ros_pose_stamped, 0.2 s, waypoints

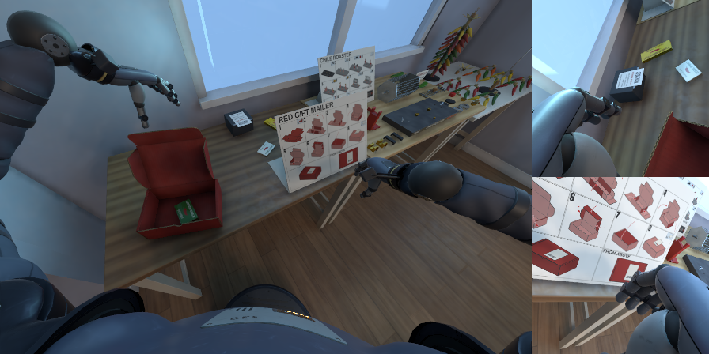R 469 -256 964, 11 5 -99, 99 -1 11, 60, tips 15 10 124, 21 85 125, 4 85 125, -13 85 122, -27 87 109. L 551 340 1125, 5 -5 -100, -92 38 -6, 96, tips 16 13 123, 21 -102 126, 4 -107 125, -13 -107 121, -28 -105 102. Base. Head 5 52. Camera 125 8 1405, 61 5 -79, 9 -100 0
right_pose: {position: {x: 0.4690, y: -0.2559, z: 0.9645}, orientation: {x: 0.710, y: 0.702, z: 0.055, w: 0.022}}
right_gripper: {position: 0.0597}
right_thumb: {thumb_x: 0.0146, thumb_y: 0.0099, thumb_z: 0.1243}
right_index: {index_x: 0.0209, index_y: 0.0846, index_z: 0.1251}
right_middle: {middle_x: 0.0039, middle_y: 0.0845, middle_z: 0.1252}
right_ring: {ring_x: -0.0128, ring_y: 0.0851, ring_z: 0.1218}
right_little: {little_x: -0.0275, little_y: 0.0867, little_z: 0.1093}
left_pose: {position: {x: 0.5508, y: 0.3404, z: 1.1252}, orientation: {x: -0.556, y: 0.830, z: -0.034, w: 0.006}}
left_gripper: {position: 0.0960}
left_thumb: {thumb_x: 0.0157, thumb_y: 0.0126, thumb_z: 0.1229}
left_index: {index_x: 0.0210, index_y: -0.1015, index_z: 0.1255}
left_middle: {middle_x: 0.0040, middle_y: -0.1067, middle_z: 0.1252}
left_ring: {ring_x: -0.0129, ring_y: -0.1065, ring_z: 0.1214}
left_little: {little_x: -0.0279, little_y: -0.1047, little_z: 0.1020}
base: {forward: 0.0000, left: 0.0000, turn_left: 0.000}
head: {pan: 0.088, tilt: 0.906}

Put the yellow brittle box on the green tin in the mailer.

right_pose: {position: {x: 0.4693, y: -0.2578, z: 0.9634}, orientation: {x: 0.710, y: 0.702, z: 0.055, w: 0.021}}
right_gripper: {position: 0.0593}
right_thumb: {thumb_x: 0.0147, thumb_y: 0.0102, thumb_z: 0.1243}
right_index: {index_x: 0.0209, index_y: 0.0841, index_z: 0.1251}
right_middle: {middle_x: 0.0038, middle_y: 0.0841, middle_z: 0.1255}
right_ring: {ring_x: -0.0127, ring_y: 0.0853, ring_z: 0.1218}
left_pose: {position: {x: 0.5511, y: 0.3394, z: 1.1253}, orientation: {x: -0.556, y: 0.830, z: -0.033, w: 0.006}}
left_gripper: {position: 0.0954}
left_thumb: {thumb_x: 0.0157, thumb_y: 0.0121, thumb_z: 0.1227}
left_index: {index_x: 0.0213, index_y: -0.1058, index_z: 0.1238}
left_middle: {middle_x: 0.0037, middle_y: -0.1059, middle_z: 0.1250}
left_little: {little_x: -0.0278, little_y: -0.1040, little_z: 0.1020}
base: {forward: 0.0361, left: -0.0020, turn_left: -0.119}
